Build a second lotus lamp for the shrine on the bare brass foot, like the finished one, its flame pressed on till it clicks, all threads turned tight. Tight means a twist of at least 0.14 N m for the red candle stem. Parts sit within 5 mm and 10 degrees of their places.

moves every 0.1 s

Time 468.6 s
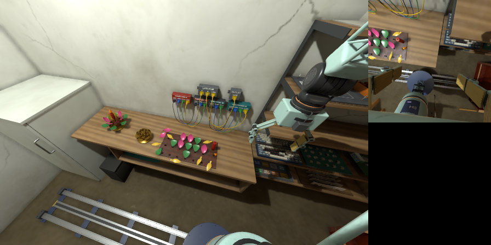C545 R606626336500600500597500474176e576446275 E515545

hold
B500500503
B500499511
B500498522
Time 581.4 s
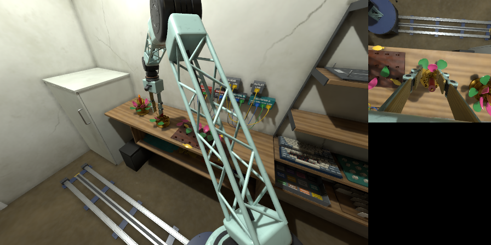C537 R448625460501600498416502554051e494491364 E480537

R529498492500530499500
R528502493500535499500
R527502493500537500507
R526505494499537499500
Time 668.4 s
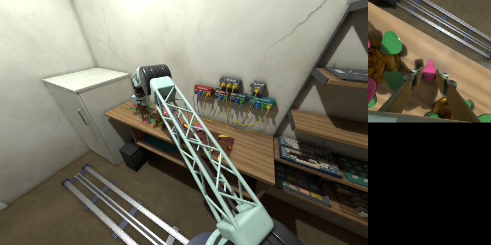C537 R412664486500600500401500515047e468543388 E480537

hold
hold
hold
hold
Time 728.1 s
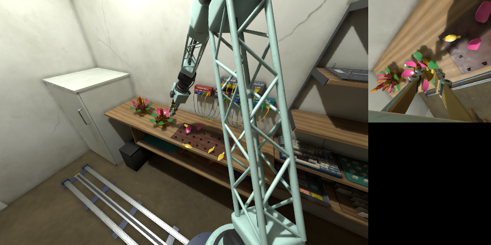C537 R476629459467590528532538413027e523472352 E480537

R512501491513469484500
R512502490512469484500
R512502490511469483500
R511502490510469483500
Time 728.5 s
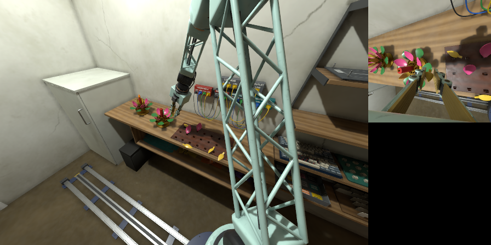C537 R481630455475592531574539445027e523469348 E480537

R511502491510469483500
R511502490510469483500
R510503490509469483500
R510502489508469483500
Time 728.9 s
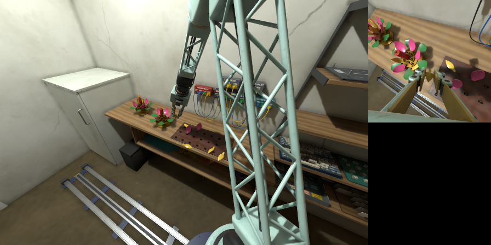C537 R486630451482592534597523489027e522467344 E480537

R511503489507468482500
R511502490507468482500
R510503489506468482500
R510503489505469482500
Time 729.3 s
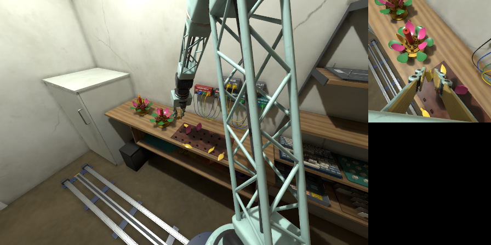C537 R490631447489592536593498536027e521465340 E480537

R511504489504469481500
R511503489504469481500
R511503489504469481500
R511503489503469481500
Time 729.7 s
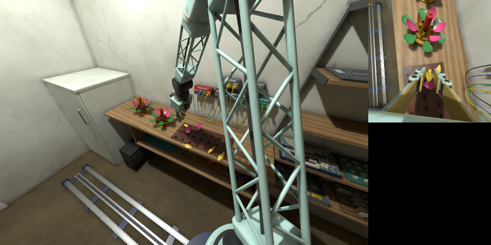C537 R494633442496592539564473572027e520464338 E480537

R511504489502468481500
R511504488501469480500
R512504488501469480500
R512504488500469480500
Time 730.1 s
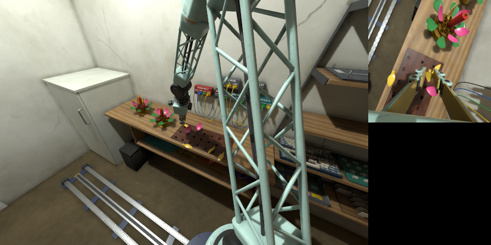C537 R499634437503591541516460590027e519463336 E480537

R512504489499469480500
R512505488498469480500
R513505488498469480500
R513505488497469480500
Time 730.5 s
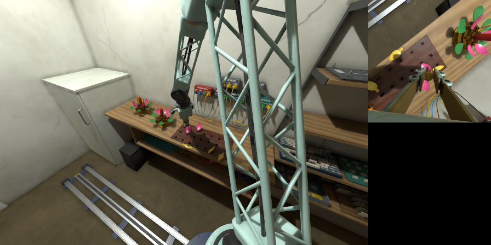C537 R504636432510590541464464586027e518462334 E480537

R513506488497469480500
R514507488496470479500
R516509487496470479500
R518511486495471480500
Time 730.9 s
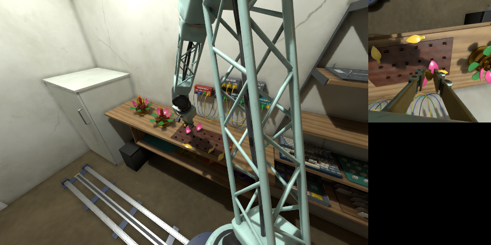C537 R510639427517589543423485562027e516462334 E480537

R520515484495473482500
R517520487496480486500
R513523490497488490500
R507520495498495495500
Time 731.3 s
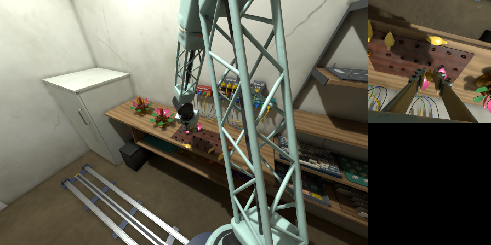C537 R516647422522587543408503540027e515465338 E480537

R502514497
R500508499
R500504500
R501502500
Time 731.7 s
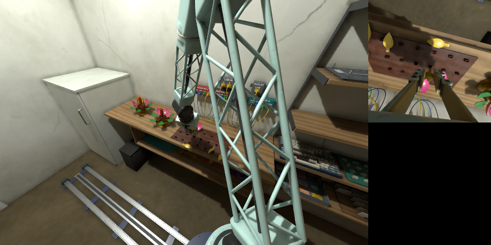C537 R516650422522588543408503539027e514467342 E480537

hold
hold
hold
hold
R500500500498500500500
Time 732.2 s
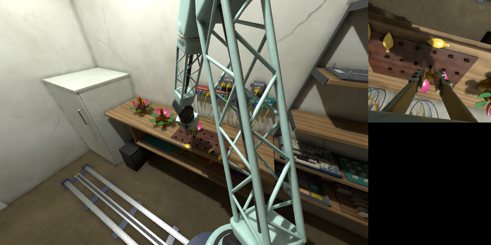C537 R517650422522588543408503540027e514468342 E480537

R500500501496500501500
R500501502496499501500
R500502502
R500504501499500501500
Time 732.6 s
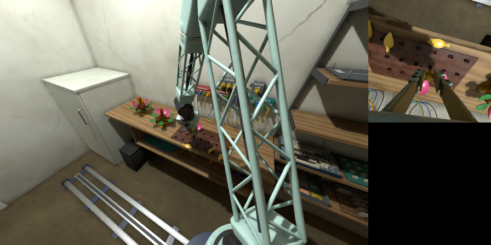C537 R517651422521590539408504539027e515468343 E480537

R499505500
R499506500500500500500
R500506500
R500507500
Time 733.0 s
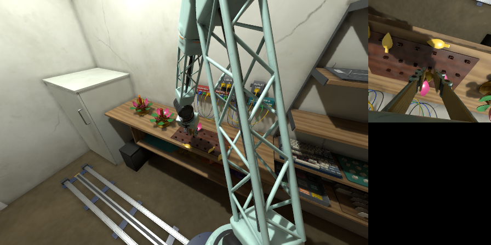C536 R517653422521589540408504539027e514469344 E480537

R500509500
R499507500499500501504
R500499500500500500500
hold
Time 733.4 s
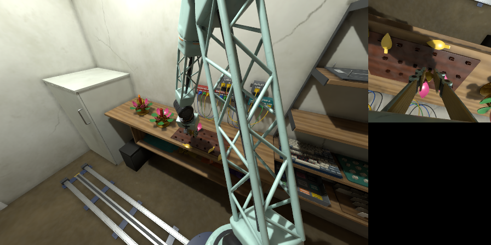C537 R517654422521589539408505539027e514469345 E480537

R500498501
hold
hold
hold
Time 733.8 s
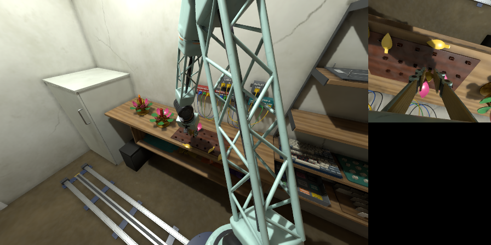C537 R517654422521590539408505539027e514469345 E480537

R500499500499500501500
R500499501497501502500
R500499501496501504500
R501499502496500504500
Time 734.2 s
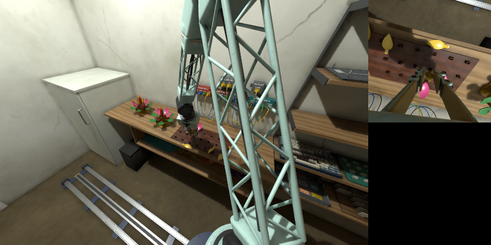C537 R517653422518592535408503539027e516469345 E480537

R501499503497500504500
R500501502
R499504501
R499505501
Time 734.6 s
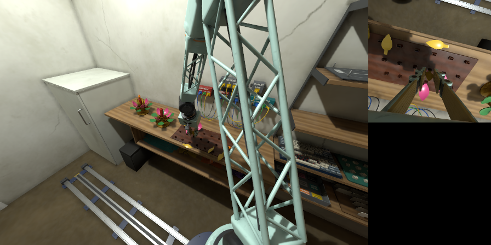C537 R517654423516593533408502539027e518469345 E480537

R500505501
hold
hold
hold
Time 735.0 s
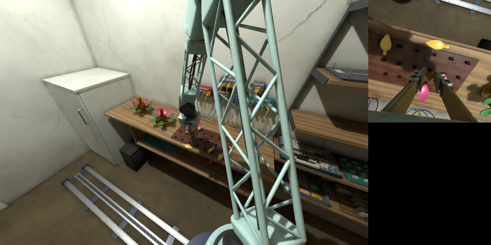C537 R517655423516593533408502539027e518470346 E480537

R500500500500500500510
R500500500500500500505
hold
hold
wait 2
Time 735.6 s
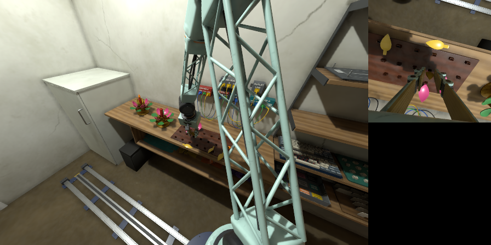C537 R517655423516593533408502539032e518470346 E480537

R499495498
R498489496
R498486496500501501500
R498487497500504502500
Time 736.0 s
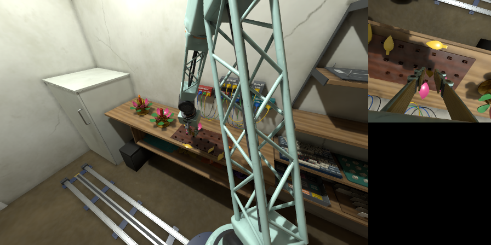C537 R516651422515593533408501540032e518467343 E480537

R499486498500511504500
R499482498501518506481
R499481499502525509500
R499481499502531511500
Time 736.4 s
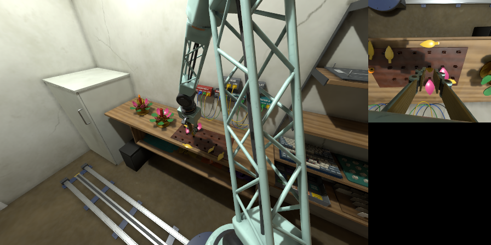C537 R516643421515594531424491564021e520463337 E480537

R500481499501533512500
R500482499501533512500
R499482499501534512500
R499482498501534511500
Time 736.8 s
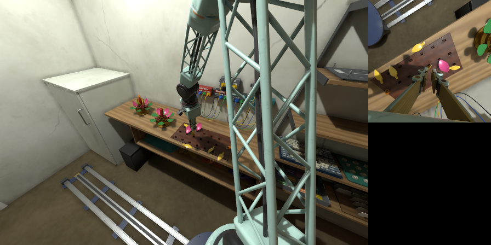C537 R516636421513596526466479592013e523460332 E480537

R499483499501533510500
R499484499500531509500
R500490499500527508500
R500499500500523506500
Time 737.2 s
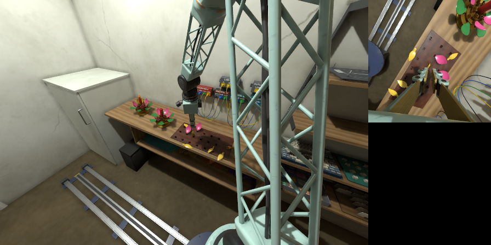C537 R515630420511597522510477597013e525458328 E480537

R500510501500524506500
R500515502500526506500
R501518502500523506500
R501519501500517504500
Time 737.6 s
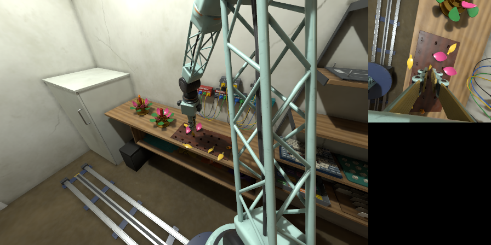C537 R515636421510598518543479588013e525461333 E480537

R501516501500509502500
R501512501500503501500
R501507501
R500505501
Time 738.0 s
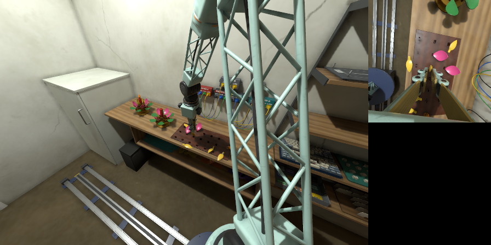C537 R516641421509598518548480585013e525463338 E480537

hold
hold
hold
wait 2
R500502501500499499500
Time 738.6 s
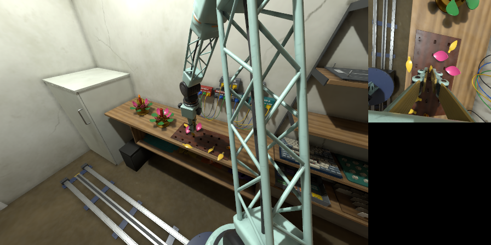C537 R516641421509598518548480586013e525463338 E480537

R500505503499497498500
R500508504499497498500
R501509504499498499500
R502511503
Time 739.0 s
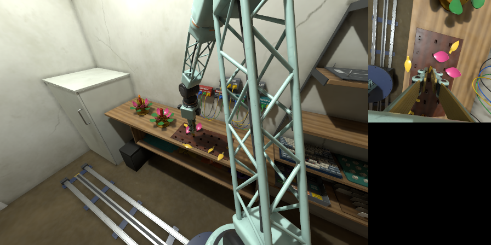C537 R516644423511598517544480587013e523465341 E480537

R502513503
R501513502
R501510501
R501507501
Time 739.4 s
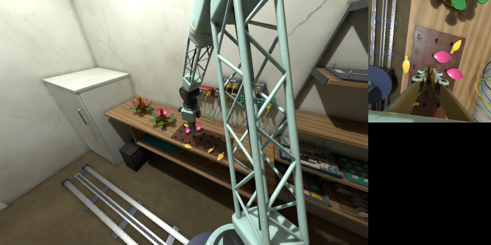C537 R517649423511598516544480587013e523468345 E480537

R501505501
R500504501
hold
hold
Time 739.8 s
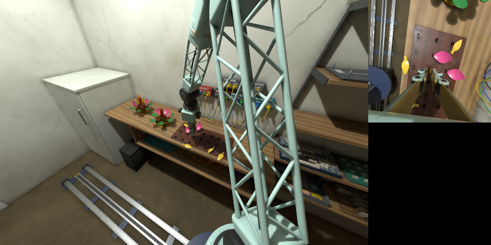C537 R517651424511598517544480588013e523469347 E480537

hold
R500500500500500500487
hold
hold
hold
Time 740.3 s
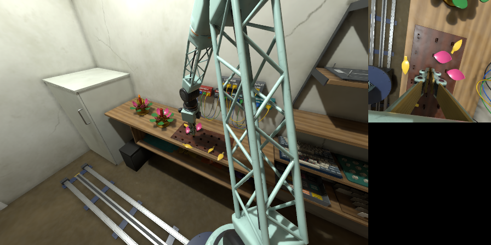C537 R517651424511598517544480588003e523469347 E480537

hold
hold
hold
hold
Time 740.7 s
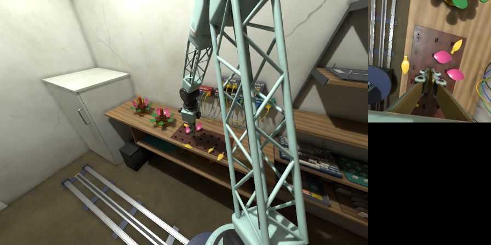C537 R517651424511598517544480587002e523469347 E480537

R500494500
R500487500
R500481500
R499479501
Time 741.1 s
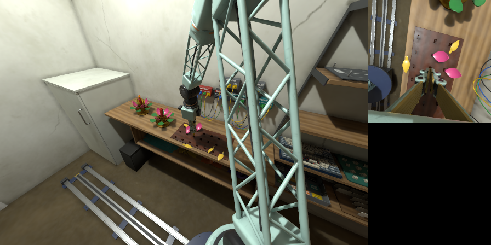C537 R517645424511598517544480587002e524467343 E480537

R497474502
R493471505500502500500
R488470509499505500500
R482470513499508501500
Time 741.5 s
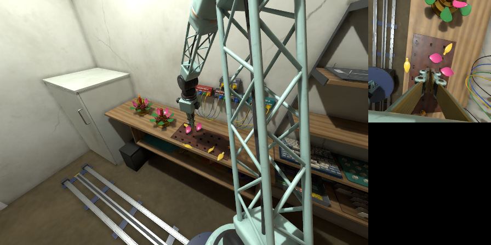C537 R513633426511598516548481585002e524463337 E480537

R475471518499512501500
R469472523500517502500
R461474528499523502500
R457476532499527503500
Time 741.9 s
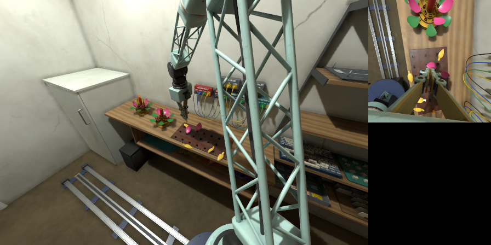C537 R499621436513599511570483570002e519464338 E480537

R453479535500530503500
R452481535500531503500
R451484536501530502500
R451485537501530502500
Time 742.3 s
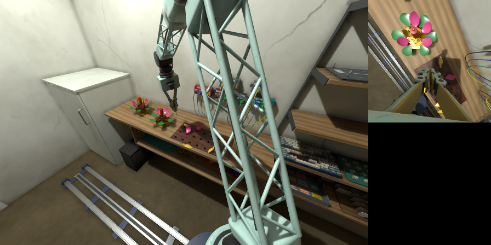C537 R480613450514599504593485534002e509473348 E480537

R450487537501530502500
R451488536500529501500
R451491535500528501500
R454493534501526500500
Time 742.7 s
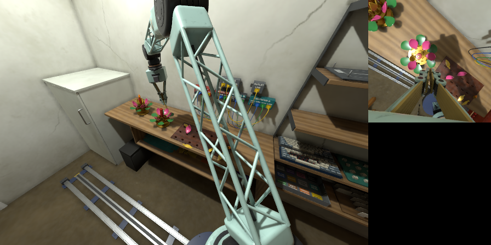C537 R460607465514599498599485494002e497488362 E480537

R458497531501523500500
R462501528501520499500
R467506526501518499500
R470510524501515500500
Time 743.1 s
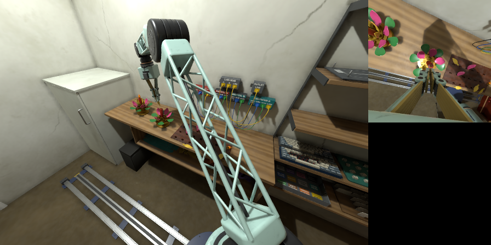C537 R445607476515599494593484467002e486507375 E480537

R476515520501512500500
R481520516501509500500
R488524512500507500500
R494527508500506500500
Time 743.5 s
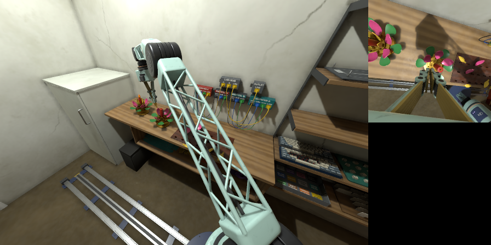C537 R438615482515599492588483456002e480522383 E480537

R500530503500505500500
R504530499501503500500
R507526497
R509520496
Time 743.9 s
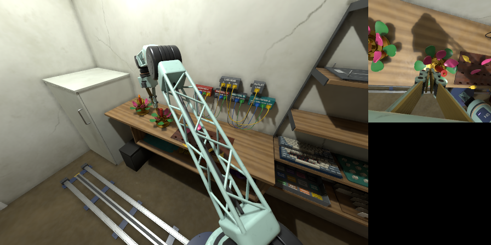C537 R440627481515598491586482452002e480525385 E480537

R509513495
R508508496
R505504497500501500500
R503502498
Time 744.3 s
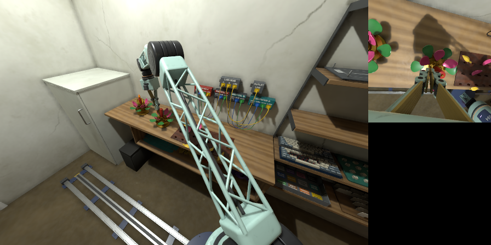C537 R443630480515599492586483452002e482521383 E480537

R501501499
hold
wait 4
R500501500
R500502501
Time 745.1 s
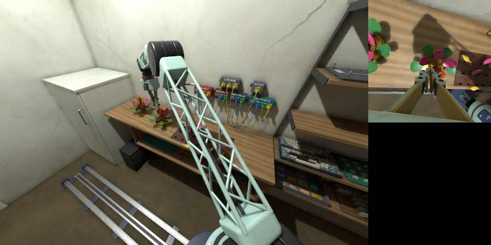C537 R443630480515599491586483452002e482521384 E480537

R500503501
R500504500
R500505500
R500505500
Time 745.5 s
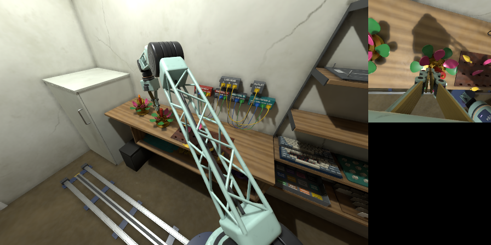C537 R443632480515598491586483452002e482522384 E480537

R500506500
R500506500
R500506500
R500505500
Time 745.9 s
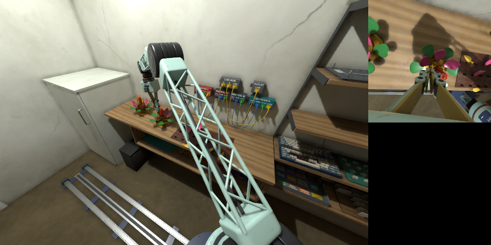C537 R443634480515598491586483452002e481523384 E480537

hold
hold
hold
R500499500500500500510
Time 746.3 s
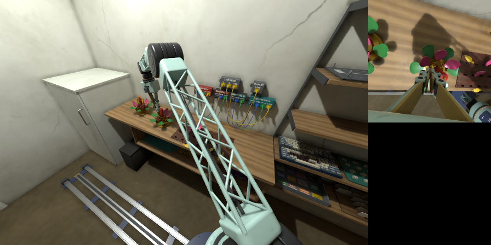C537 R443635480515599491586483452002e481523384 E480537

R500500500500500500506
hold
hold
hold
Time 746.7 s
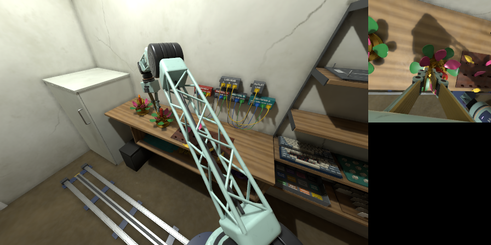C537 R443635480515599491586483452012e481523384 E480537

hold
hold
hold
R499492500
R498484501
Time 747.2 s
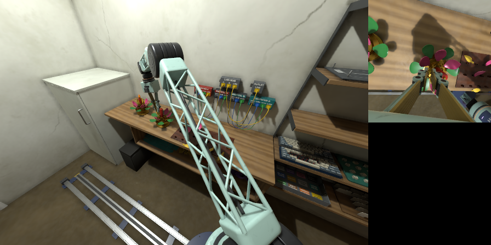C537 R443634480515599491586483452012e482523384 E480537

R497476502
R498475502500499500500
R503474500
R510475498500498501500
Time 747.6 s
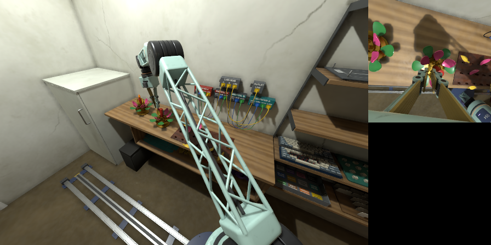C537 R443624480515599492586483452012e482520383 E480537

R519481496500496502500
R527489493499494503488
R536498490499491503500
R543505489499489504500
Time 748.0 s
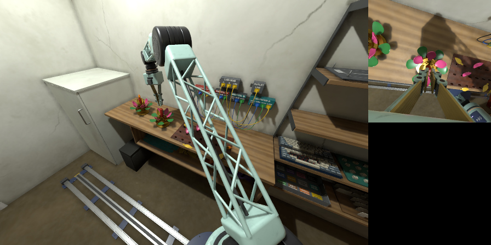C537 R453619478512599493591486460000e490509379 E480537

R549513486500487505500
R555519485501485506500
R555524483501485505500
R551525485501486504500
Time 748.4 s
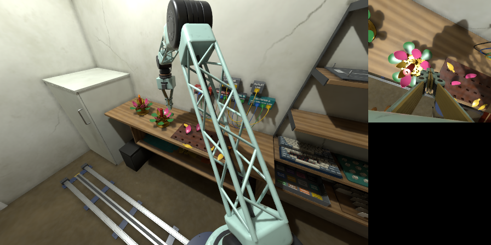C537 R474626471505600496598494479000e505495373 E480537

R545529487501487504500
R540531488502488503500
R533533490502490502500
R525535492502491501500
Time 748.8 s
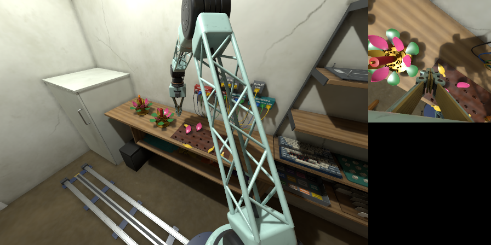C536 R491639466500600499600500496000e515490371 E480537

R517535496501494500500
R510532497
R505525499500499499500
R502516499
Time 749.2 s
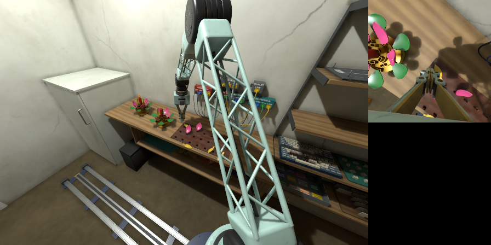C537 R496652465500600500600500502000e517494375 E480537

R500508499
R500506500
hold
hold
